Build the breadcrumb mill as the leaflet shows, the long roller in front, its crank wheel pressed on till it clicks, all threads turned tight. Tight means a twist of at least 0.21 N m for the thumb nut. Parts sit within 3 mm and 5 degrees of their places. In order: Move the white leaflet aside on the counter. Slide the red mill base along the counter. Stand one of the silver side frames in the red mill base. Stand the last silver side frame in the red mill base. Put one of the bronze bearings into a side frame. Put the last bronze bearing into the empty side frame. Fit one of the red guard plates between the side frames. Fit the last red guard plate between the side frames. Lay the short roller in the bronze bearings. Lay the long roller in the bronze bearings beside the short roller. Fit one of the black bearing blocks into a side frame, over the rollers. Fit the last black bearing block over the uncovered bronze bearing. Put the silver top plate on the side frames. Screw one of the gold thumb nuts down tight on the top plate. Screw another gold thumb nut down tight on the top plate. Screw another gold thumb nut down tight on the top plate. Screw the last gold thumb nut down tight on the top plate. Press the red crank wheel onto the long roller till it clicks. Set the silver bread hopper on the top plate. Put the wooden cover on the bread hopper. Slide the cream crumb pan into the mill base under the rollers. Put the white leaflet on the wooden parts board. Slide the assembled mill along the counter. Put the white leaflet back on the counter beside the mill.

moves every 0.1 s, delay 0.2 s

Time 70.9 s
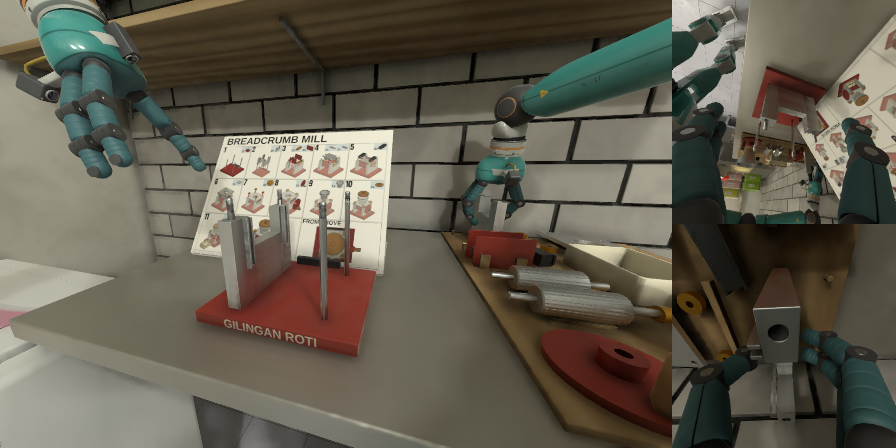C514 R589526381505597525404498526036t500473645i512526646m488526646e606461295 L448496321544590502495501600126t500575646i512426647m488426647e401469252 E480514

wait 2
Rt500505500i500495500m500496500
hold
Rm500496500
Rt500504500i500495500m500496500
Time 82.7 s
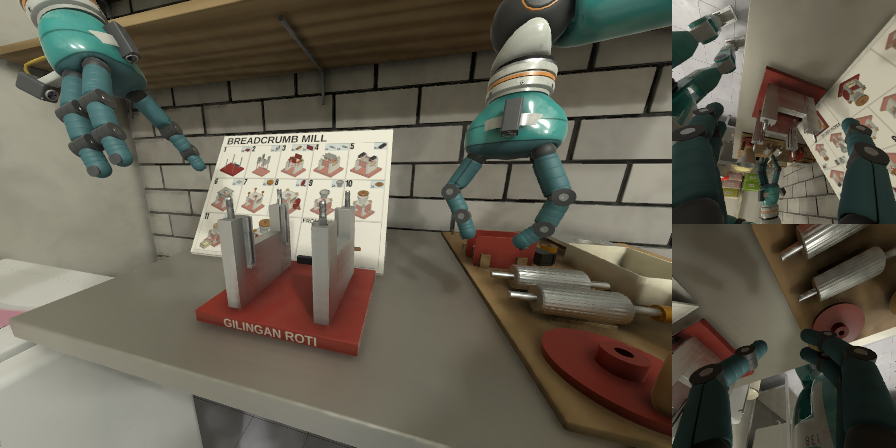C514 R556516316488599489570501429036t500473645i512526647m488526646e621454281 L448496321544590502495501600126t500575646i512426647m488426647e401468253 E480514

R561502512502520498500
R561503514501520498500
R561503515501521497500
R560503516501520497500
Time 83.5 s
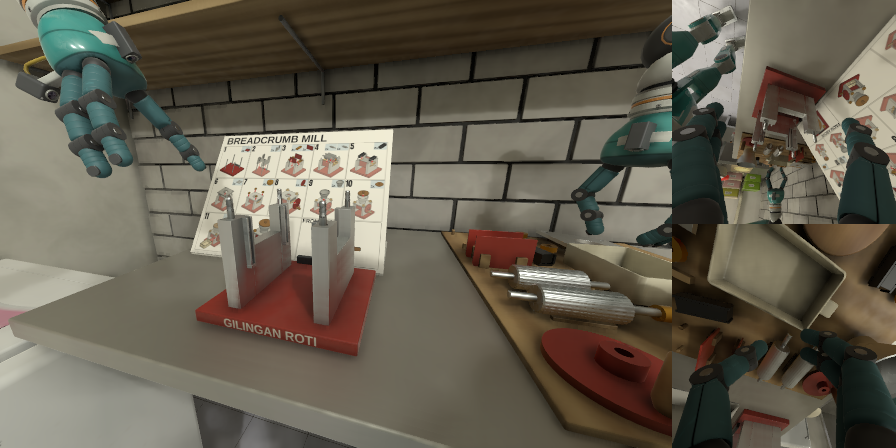C514 R609518329490599499518501402036t500473645i512526647m488526646e633448259 L448496321544590502495501600126t500575646i512426647m488426647e401468253 E480514

R558503516500515497500
R552502515500512498500
R543502513500510498500
R532502510501507498500
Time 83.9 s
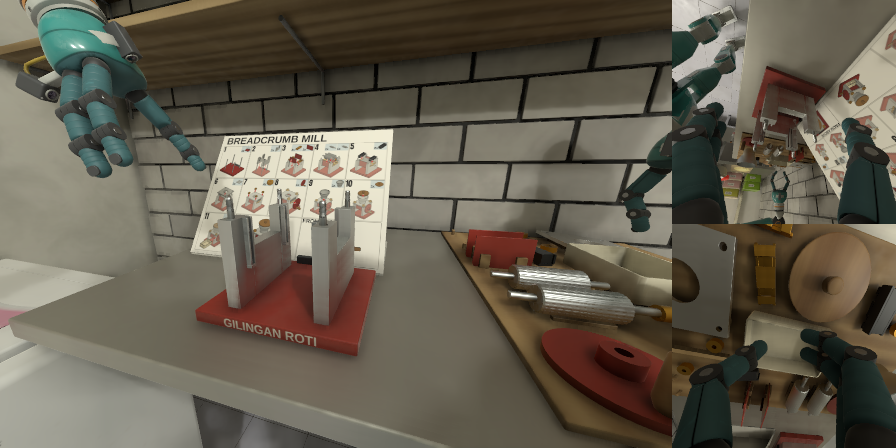C514 R633519336492600501497500400036t500473645i512526647m488526646e633450261 L448496321544590502495501600126t500575646i512426647m488426647e401468253 E480514

R522502507501504499500
R512501504500502499500
hold
hold
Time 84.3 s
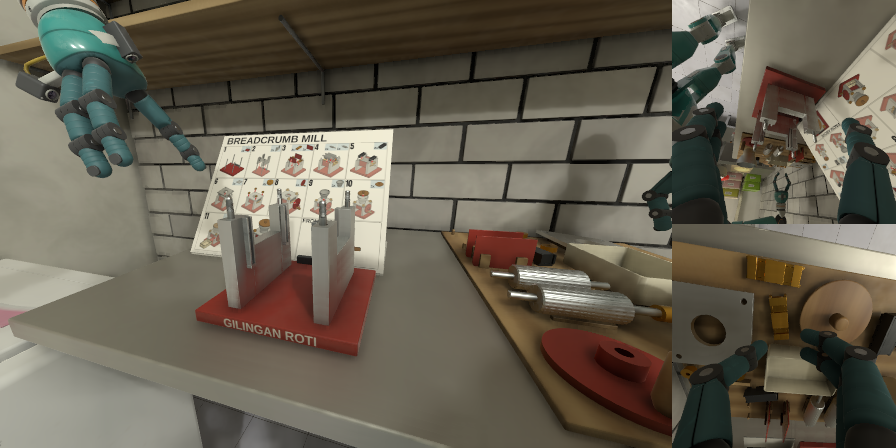C514 R642520338494600501492500400036t500473645i512526647m488526646e632453265 L448496321544590502495501600126t500575646i512426647m488426647e401468253 E480514

hold
hold
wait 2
R501508502501499500500
R502517503501498499500
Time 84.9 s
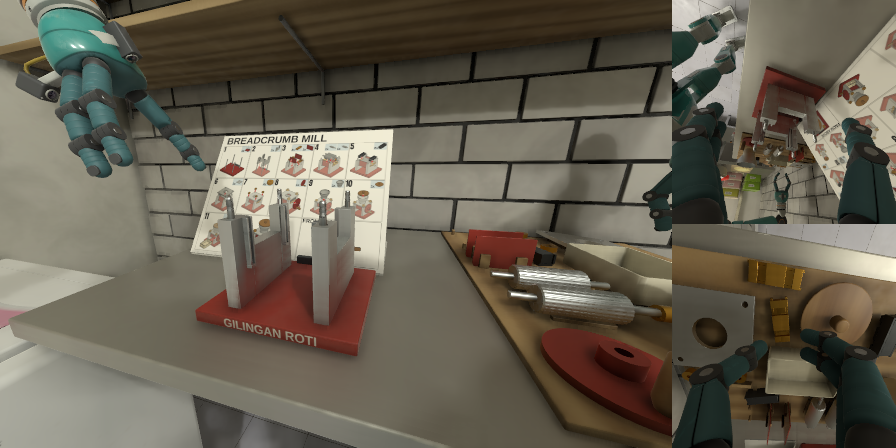C514 R641520338494600501492501400036t500473645i512526647m488526646e632453265 L448496321544590502495501600126t500575646i512426647m488426647e401468253 E480514

R502525503501498499500
R502527502501498499500
R501525501
R500521500
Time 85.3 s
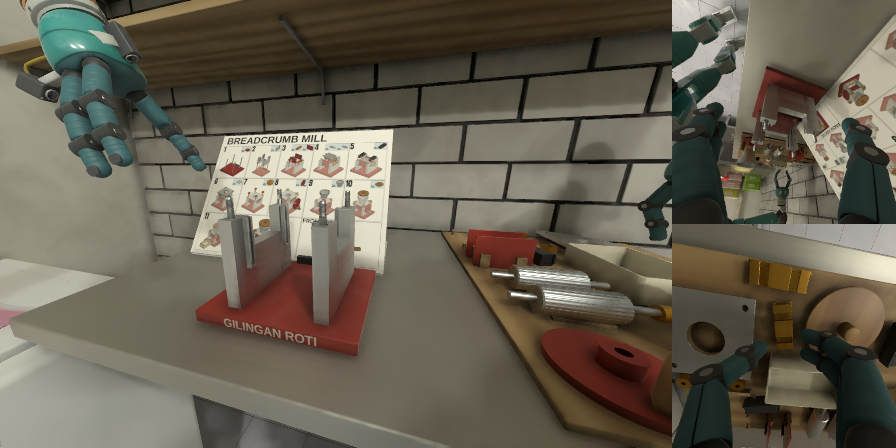C514 R642529340495600503494502400036t500473645i512526647m488526646e631455267 L448496321544590502495501600126t500575646i512426647m488426647e401468252 E480514

R500517499
R500513500
R500507500
hold
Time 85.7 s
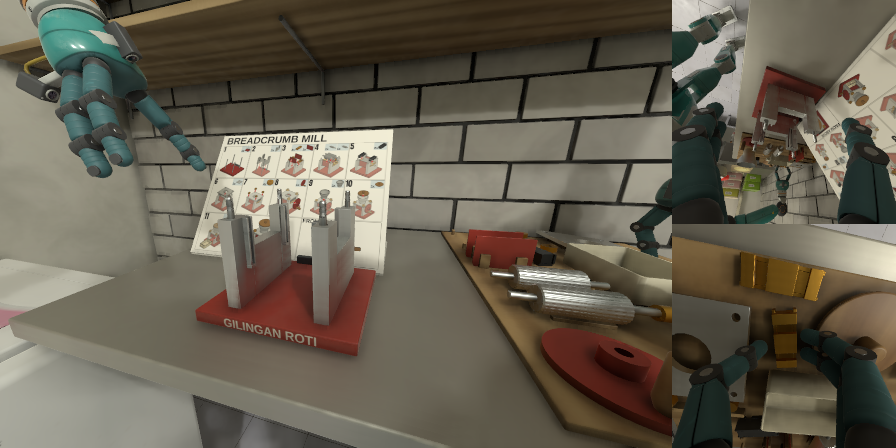C514 R642536340496600503495502400036t500473645i512526647m488525646e631458268 L448496321544590502495501600126t500575646i512426647m488426647e401468253 E480514

Rm500502501
hold
Rt500503501i500496501m500498501
Rt500504500i500496500m500496500
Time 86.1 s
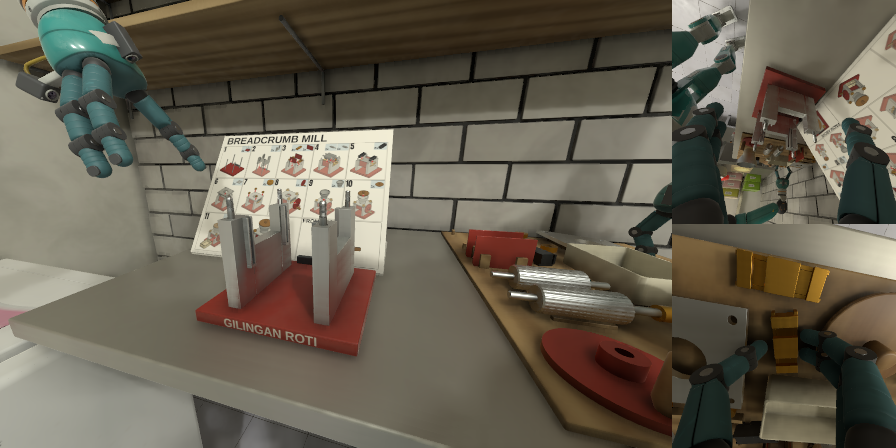C514 R642537340496600503495502400035t500473645i512525646m488525646e631458268 L448496321544590502495501600126t500575646i512426647m488426647e401468253 E480514

Rt500504500i500495500m500495500
Rt500505500i500494500m500495500
Rt500505500m500495500
Ri500495500m500500499
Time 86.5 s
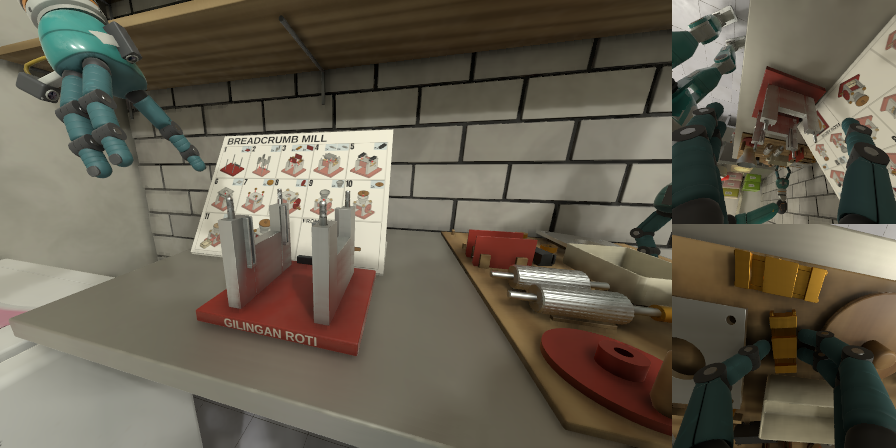C514 R642537339496600502495502400027t500477645i512522647m488521647e631458268 L448496321544590502495501600126t500575646i512426647m488426647e401468253 E480514

Rt500499500i500495500m500501500
Rt500499500i500494500
Rt500506498i500495499m500495499
Rt500513496i500491497m500490497
R500500502t500518493i500488495m500486495
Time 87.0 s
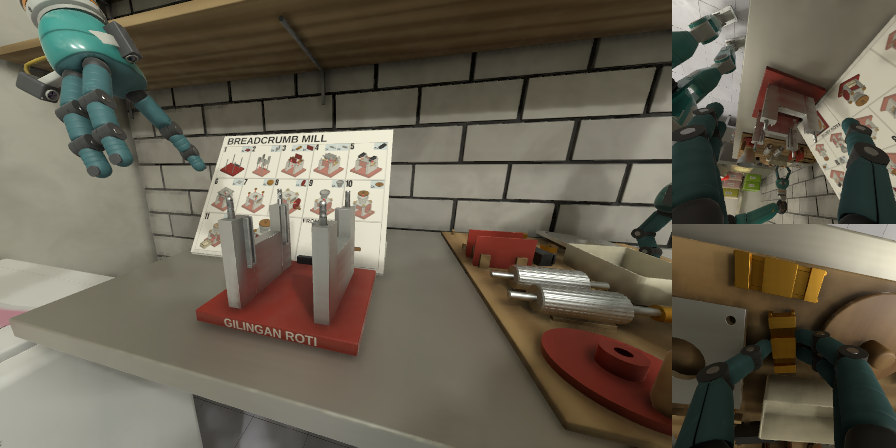C514 R643537339496600502495502400023t500479645i512519647m488519646e631458268 L448496321544590502495501600126t500575646i512426647m488426647e401468253 E480514

R500491501t500516494i500487495m500488496
R499480501m500487496
R493469500
R485463499500498500500
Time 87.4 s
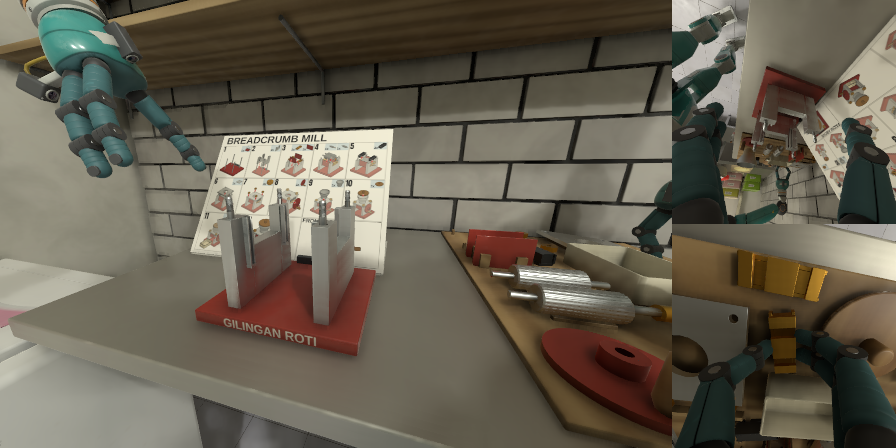C514 R642533340496600503495502400021t500481645i512518647m488518646e631456267 L448496321544590502495501600126t500575646i512426647m488426647e401468252 E480514

R471462498500495500500
R459466497500492500500
R451472497499490500500
R446478497499489500500
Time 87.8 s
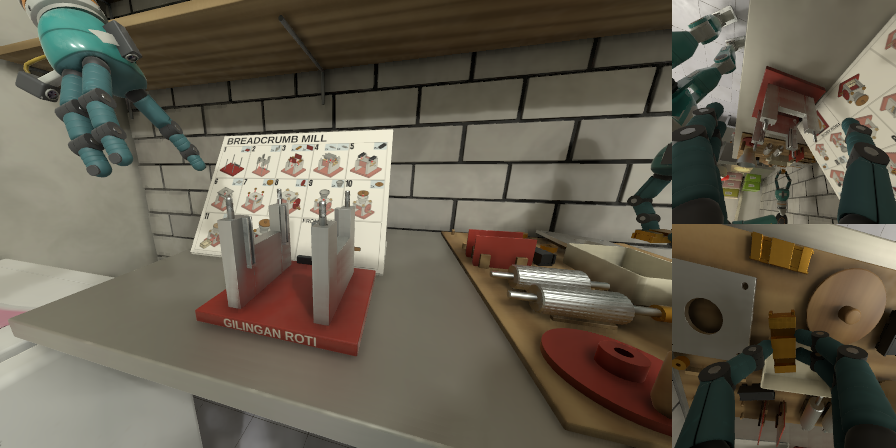C514 R631518339496600503502503400021t500481645i512518646m488518646e632451263 L448496321544590502495501600126t500575646i512426647m488426647e401468253 E480514

R444484497500488500500
R443487496500487500500
R442489496500487500500
R442489496500486500500
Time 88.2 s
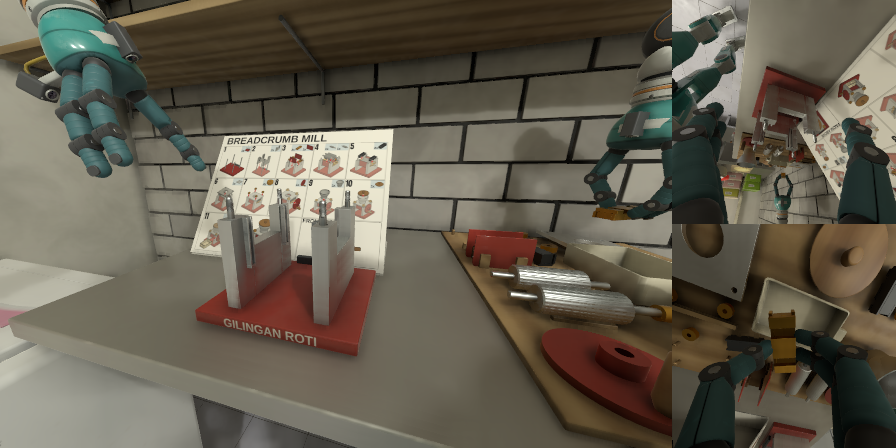C514 R607511337496600502519502402021t500481645i512518646m488518646e631451265 L448496321544590502495501600126t500575646i512426647m488426647e401468253 E480514

R442489496499485500500
R443488497499485500500e485504525
R443489497500485500500
R442489496500485500500
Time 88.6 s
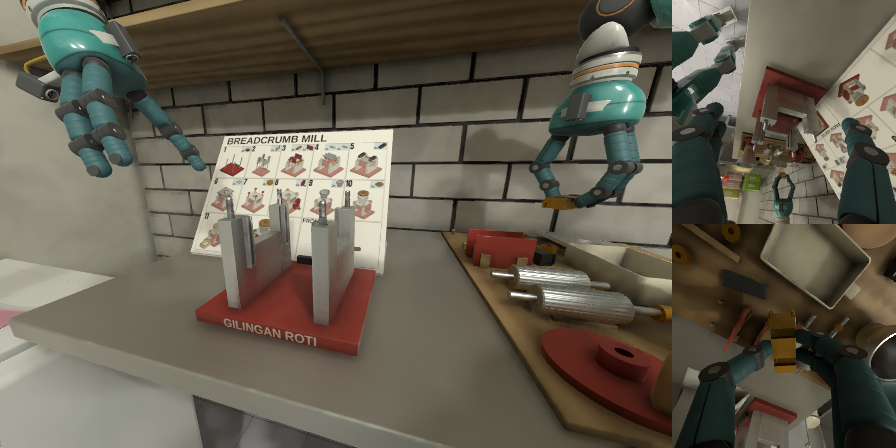C514 R579505335496600501542502409021t500481645i512518646m488518646e626453274 L448496321544590502495501600126t500575646i512426647m488426647e401468252 E480514

R442491496500485500500
R442490497500484500500
R443491496500484500500
R442491496500484500500
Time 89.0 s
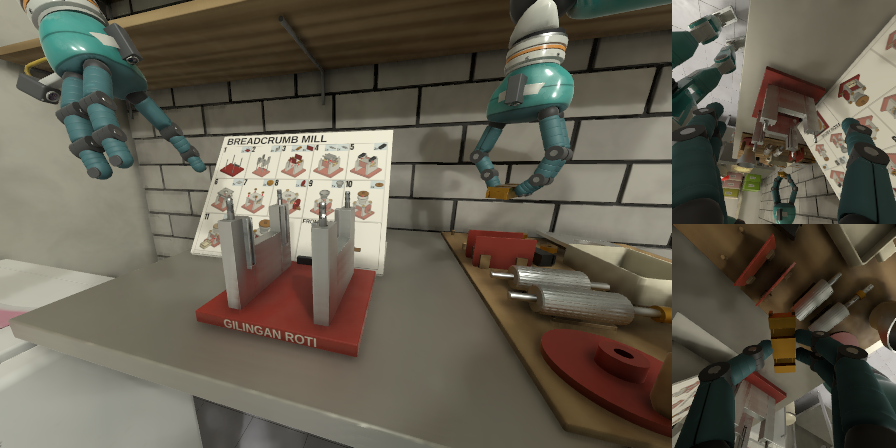C514 R554502334497600500562502422021t500481645i512518646m488518646e615456287 L448496321544590502495501600126t500575646i512426647m488426647e401468252 E480514

R442492496500485500500e459500528
R442493496500485500500e456498526
R442494496500485500500e453499523
R442495496500486500500
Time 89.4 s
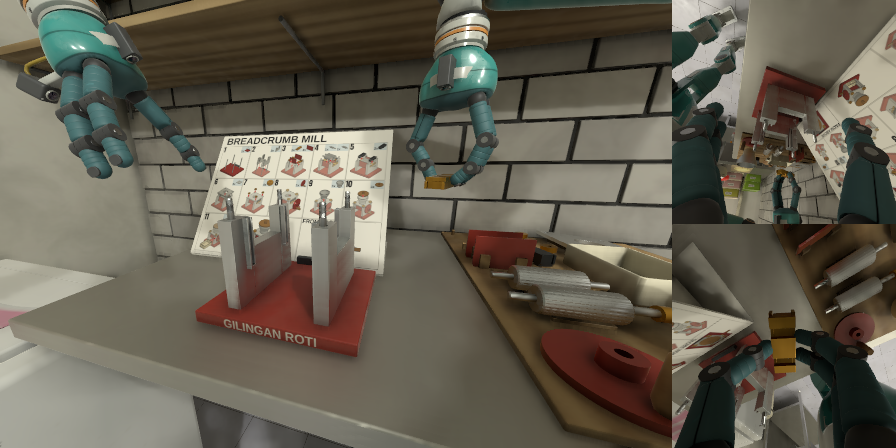C514 R529498332498600499578501438021t500481645i512518646m488518646e598456300 L448496321544590502495501600126t500575646i512426647m488426647e401468253 E480514

R441495496500486500500
R441500495500487500500
R441502496501487500500
R442503496501488500500
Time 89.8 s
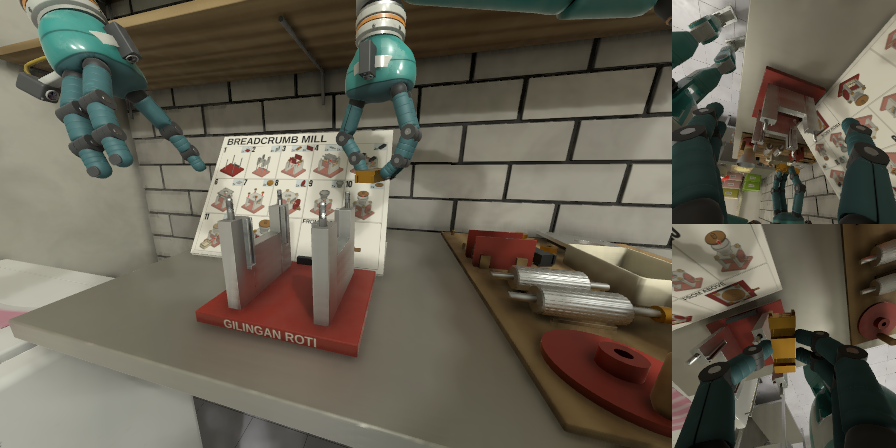C514 R503498330498600498589501455021t500481645i512518646m488518646e575457307 L448496321544590502495501600126t500575646i512426647m488426647e401469252 E480514

R444504496500489501500
R448505496500491501500
R456507497501493500500
R465510497501494500500
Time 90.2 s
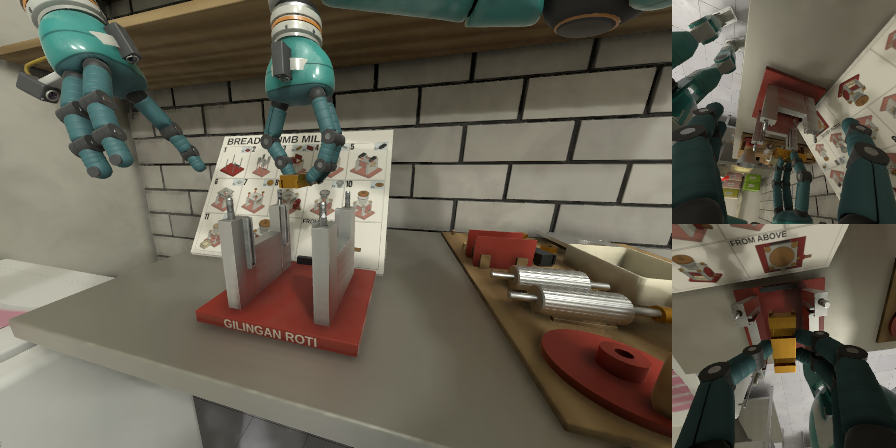C514 R480500329499600498595500469021t500481645i512518646m488518646e552457308 L448496321544590502495501600126t500575646i512426647m488426647e401468252 E480514

R479512498
R491513500500499501500
R499508501
hold
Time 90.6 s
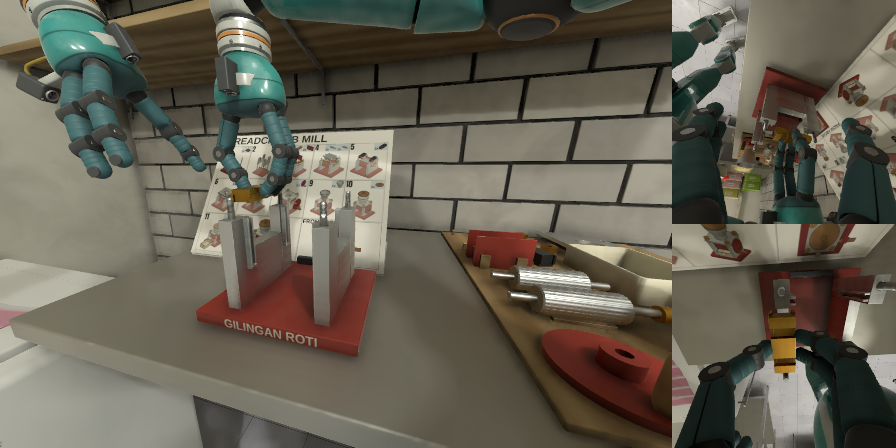C514 R472505328499600498596501473021t500481645i512518646m488518646e542459306 L448496321544590502495501600126t500575646i512426647m488426647e401468252 E480514

R500499499
hold
hold
hold
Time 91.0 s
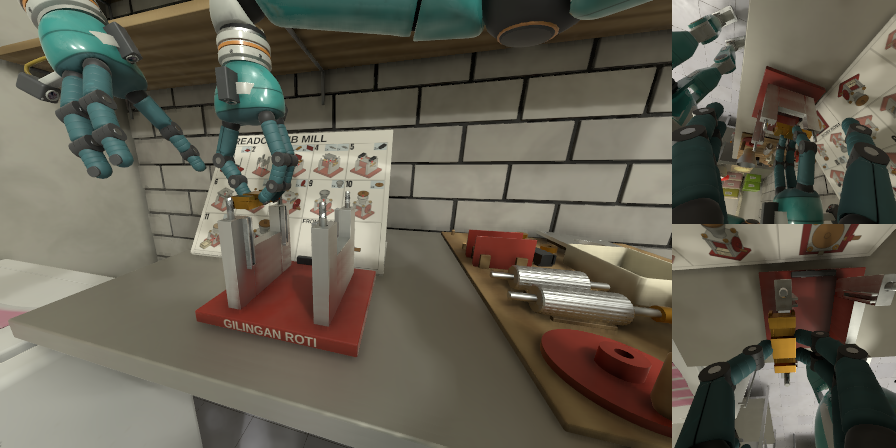C514 R472505328498600498596501473021t500481645i512518646m488518646e543460307 L448496321544590502495501600126t500575646i512426647m488426647e401468252 E480514

hold
R501500500501500502500
R502500499503499505500
R504500499504499509500
R505501499505500512500
R506501499505500512500
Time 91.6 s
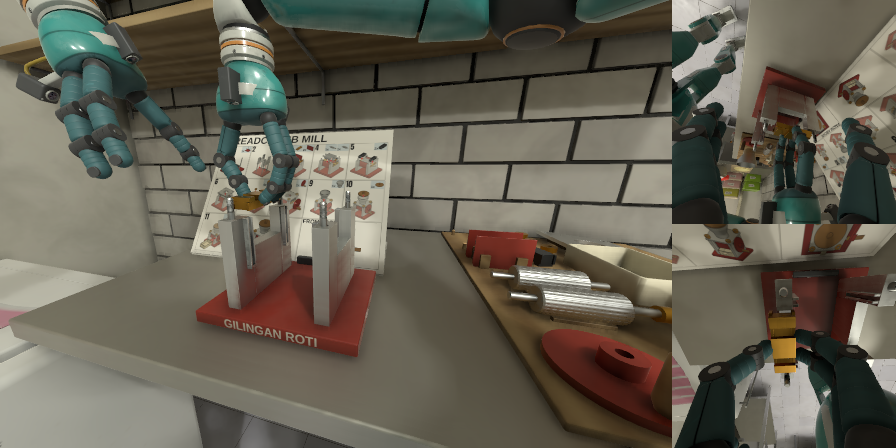C514 R473505328491600502596509474021t500481645i512518646m488518646e548461308 L448496321544590502495501600126t500575646i512426647m488426647e401468252 E480514

R505501498504499511500
R503501498503499508500
R501503499
R500504500
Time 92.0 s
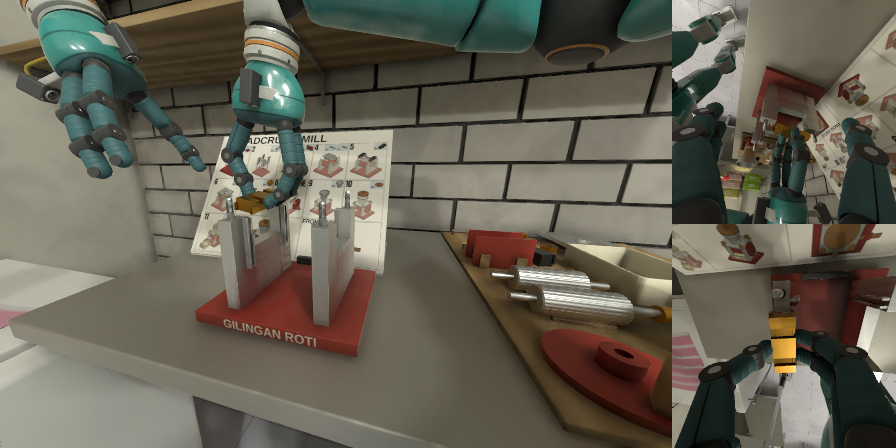C514 R474505327476597508594525476021t500481645i512518646m488518646e560464309 L448496321544590502495501600126t500575646i512426647m488426647e401469252 E480514

R500503500
R500501499
R499500498
R499500498499500501500
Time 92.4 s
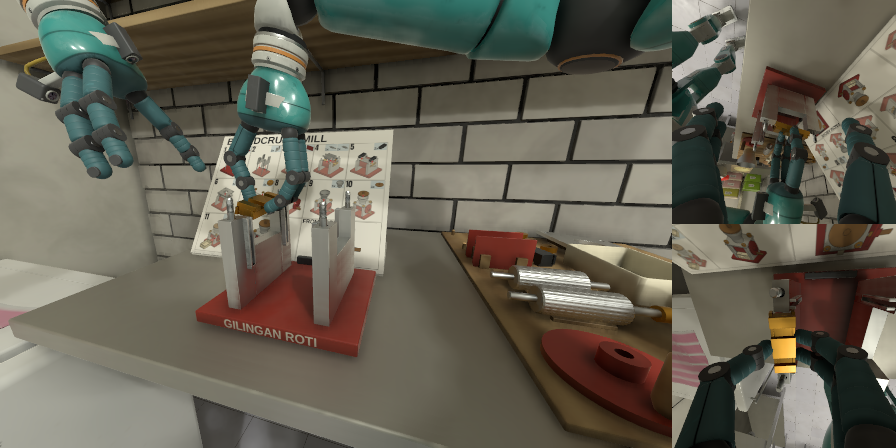C514 R474507327475597509593526476021t500481645i512518646m488518646e561465309 L448496321544590502495501600126t500575646i512426647m488426647e401468252 E480514

R500500499497500501500
R500501500495500501500
R500502500494500502500
R499501500495500502500
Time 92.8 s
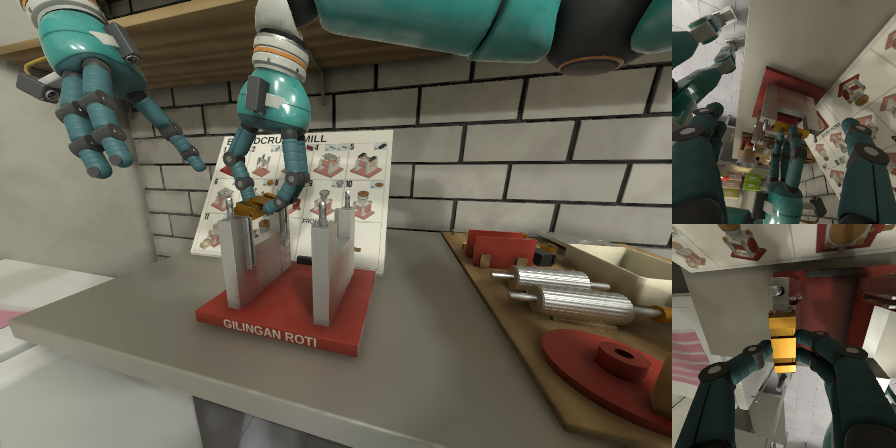C514 R474507327474597506593526475021t500481645i512518646m488518646e560465309 L448496321544590502495501600126t500575646i512426647m488426647e401468252 E480514

R498500501
R496500501498500496500
R495500501497500489500
R495500502496500484500
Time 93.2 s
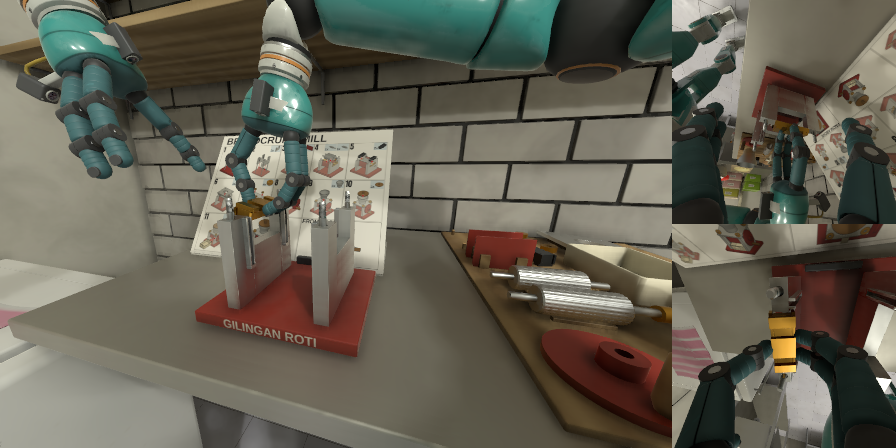C514 R474508327473596500593526473021t500481645i512518646m488518646e559466309 L448496321544590502495501600126t500575646i512426647m488426647e401468252 E480514

R496500501496500483500
R498501501497500487500
R500502500
R501502500500500498500
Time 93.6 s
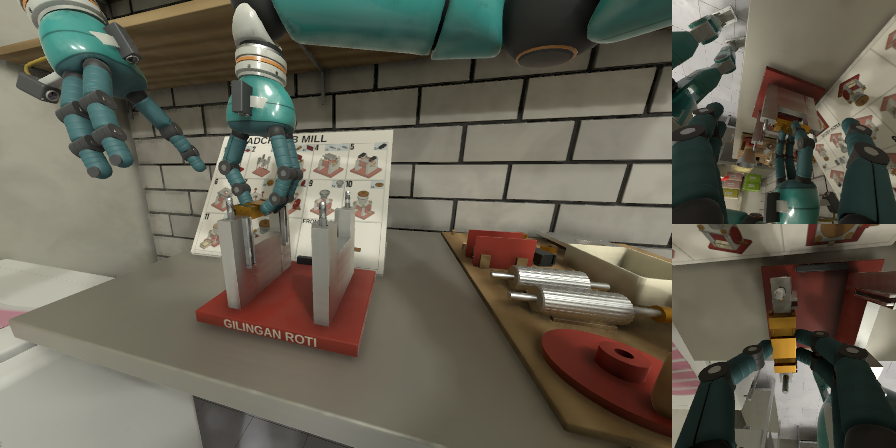C514 R473508328495600494596504472021t500481645i512518646m488518646e544462307 L448496321544590502495501600126t500575646i512426647m488426647e401468252 E480514

hold
hold
hold
R500508500
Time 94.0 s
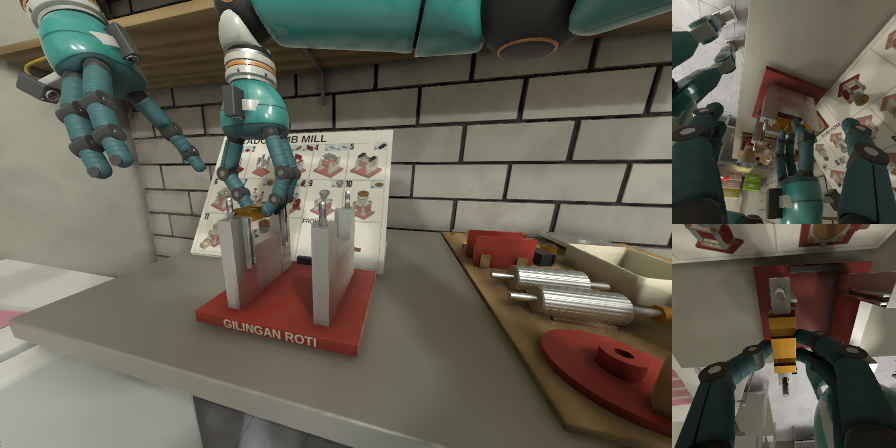C514 R473509328498600493596500473021t500481645i512518646m488518646e543463307 L448496321544590502495501600126t500575646i512426647m488426647e401468252 E480514

R500516500i500488496m500487495
R500518500
R500513500
R500509499
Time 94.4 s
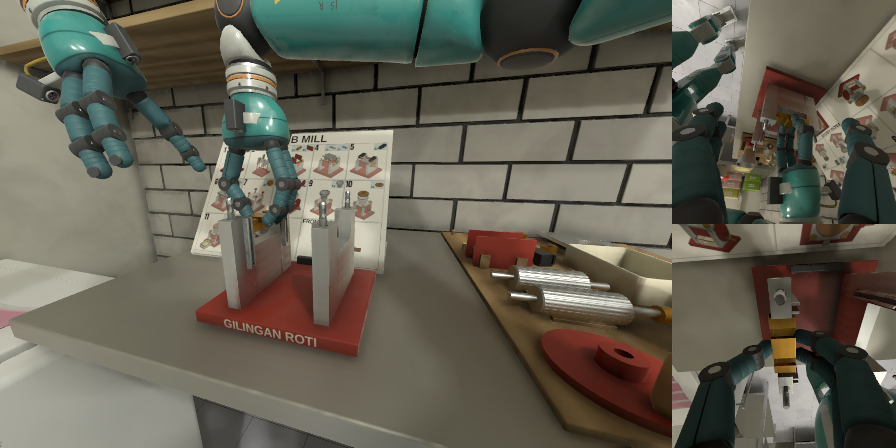C514 R473515328498600494596500473021t500481645i512518646m488518646e543465307 L448496321544590502495501600126t500575646i512426647m488426647e401469252 E480514

R500506500
R500503500
hold
hold
